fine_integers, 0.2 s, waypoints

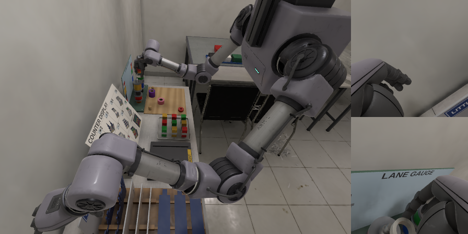R 568 -420 1055, 7 7 -99, 62 -78 -1, 19, tips 14 22 124, 22 66 126, 5 45 63, -12 42 56, -28 40 51. L 616 441 1146, 0 -2 -100, -100 1 0, 96, tips 15 12 123, 26 -105 124, 5 -106 125, -16 -106 122, -40 -102 103. Base. Camera 402 605 1633, -7 -73 -68, -100 3 7
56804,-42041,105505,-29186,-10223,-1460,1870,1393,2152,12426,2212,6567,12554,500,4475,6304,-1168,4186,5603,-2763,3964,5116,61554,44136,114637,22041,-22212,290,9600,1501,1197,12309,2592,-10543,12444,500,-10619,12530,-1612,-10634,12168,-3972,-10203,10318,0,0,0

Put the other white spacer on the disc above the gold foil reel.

58260,-41497,105294,-29231,-10231,-1483,323,1626,3392,12211,2119,5434,12232,500,4480,6300,-1146,4113,5671,-2729,3921,5131,61522,44113,114616,22025,-22203,301,9600,1500,1195,12309,2592,-10541,12444,500,-10617,12530,-1612,-10634,12168,-3972,-10201,10319,13,-9,0
